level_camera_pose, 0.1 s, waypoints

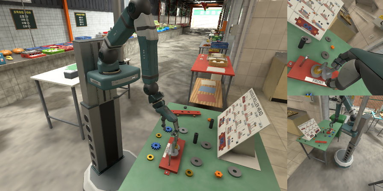R 133 513 647, 0 100 -1, 74 -1 -68, 36, tips 16 22 124, 24 73 125, 7 74 125. Base. Camera 652, 0 44 90, 100 -1 0
R533628412500600499574499432036t500500500i500500500m500500500 B500500500

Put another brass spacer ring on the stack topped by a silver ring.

R530631425500600500578500438041t500497500i500501500m500501500
